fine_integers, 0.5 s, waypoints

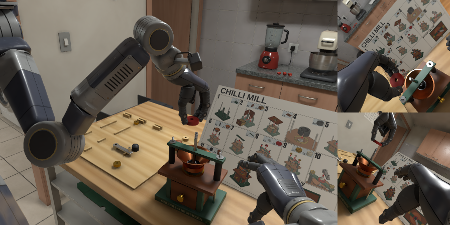R 580 -141 1034, 5 66 -75, 26 72 64, 96, tips 15 -12 123, 21 106 124, 4 106 125, -13 107 122, -28 104 102. L 525 48 1128, 0 0 -100, -95 -30 0, 29, tips 15 -22 125, 24 -66 126, 6 -67 125, -10 -43 56, -22 -42 51. Base. Camera 269 -473 1392, 31 86 -40, 94 -33 3
58015,-14131,103378,-4050,-28735,-10860,9600,1494,-1204,12306,2111,10565,12424,395,10633,12532,-1254,10670,12162,-2814,10437,10222,52512,4795,112822,-25323,18526,-15,2923,1471,-2236,12470,2390,-6641,12562,597,-6676,12494,-962,-4256,5592,-2176,-4157,5115,0,0,0

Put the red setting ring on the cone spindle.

58017,-14112,103375,-4052,-28744,-10835,9600,1492,-1200,12307,2112,10562,12425,393,10631,12533,-1256,10666,12164,-2815,10434,10224,52636,1936,112891,-26363,16995,65,1469,1670,-3436,12270,2290,-5941,12362,597,-6276,12394,-1017,-4318,5583,-2121,-4095,5126,-2,0,-1
